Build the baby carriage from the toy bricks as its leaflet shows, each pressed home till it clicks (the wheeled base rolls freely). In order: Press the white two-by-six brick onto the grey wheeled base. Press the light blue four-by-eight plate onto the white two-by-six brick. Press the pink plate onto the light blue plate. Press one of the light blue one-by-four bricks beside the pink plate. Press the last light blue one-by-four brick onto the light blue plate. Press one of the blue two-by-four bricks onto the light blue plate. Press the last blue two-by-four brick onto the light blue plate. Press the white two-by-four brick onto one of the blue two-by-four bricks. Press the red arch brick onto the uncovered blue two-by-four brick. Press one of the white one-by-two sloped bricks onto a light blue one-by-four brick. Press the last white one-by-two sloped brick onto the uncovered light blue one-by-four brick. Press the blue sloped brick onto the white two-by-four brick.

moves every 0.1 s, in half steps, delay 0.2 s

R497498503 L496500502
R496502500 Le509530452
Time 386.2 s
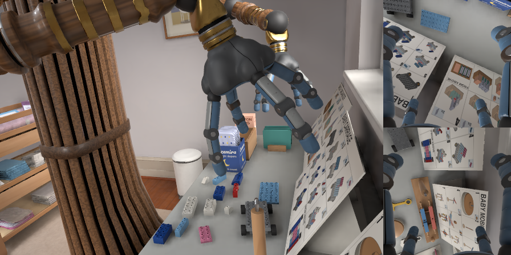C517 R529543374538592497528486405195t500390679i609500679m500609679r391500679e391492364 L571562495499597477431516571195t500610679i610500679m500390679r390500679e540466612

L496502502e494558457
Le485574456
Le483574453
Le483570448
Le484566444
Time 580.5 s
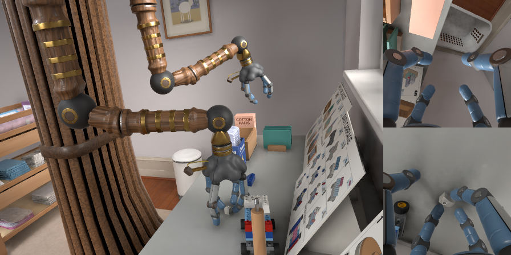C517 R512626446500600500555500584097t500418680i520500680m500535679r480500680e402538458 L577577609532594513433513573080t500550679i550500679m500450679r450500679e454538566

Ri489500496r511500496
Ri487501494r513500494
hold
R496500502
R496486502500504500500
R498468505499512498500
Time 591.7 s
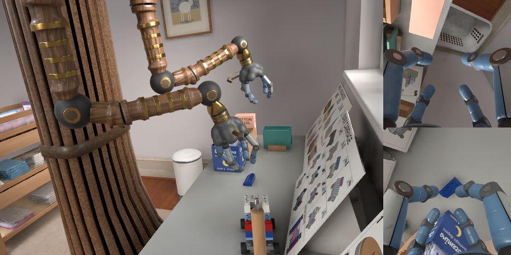C517 R531608487534594510414526544050t500465679i535500679m500534678r466500679e399538459 L577577609532594513433513573080t500550679i550500679m500450679r450500679e454538566

hold
hold
R506512504497500512500t500494500i506500500m500506500r494500500
R517524508493498527500t500489500i512500500m500512500r488500500
R524534509490498535500t500489500i512500500m500512500r488500500e677478454
R525544506490500535500t500493500e685466457
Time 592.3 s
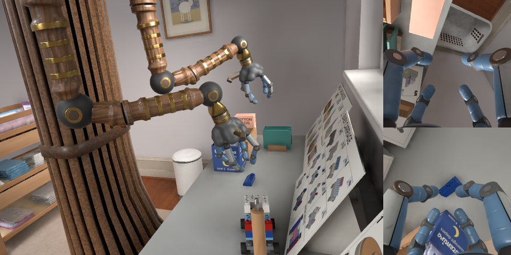C517 R532610488528596508412522542056t500462679i538500679m500537678r463500679e409538457 L577577609532594513433513573080t500550679i550500679m500450679r450500679e454538566

R519548498490500531500
R511544504493498523500 L495500498
R503538501497500512500
R497530499
R495522498
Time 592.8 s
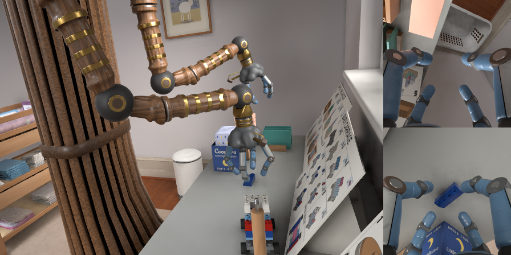C517 R538622489501600500409501540076t500452679i548500679m500547678r453500679e436533452 L578577609532594513433513573080t500550679i550500679m500450679r450500679e454538565

R493514499
hold
hold
R496504500
hold
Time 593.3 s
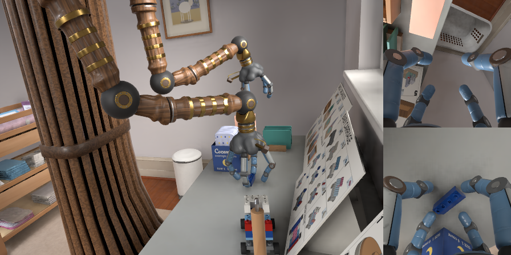C517 R538626489500600500409500541076t500452679i548500679m500547678r453500679e436532452 L577577609532594513433513573080t500550679i550500679m500450679r450500679e454538566

Ri491500501r507500502
Ri493500501
Ri492500501r509500501
Ri490500499r511500498
Ri490500499r511500498
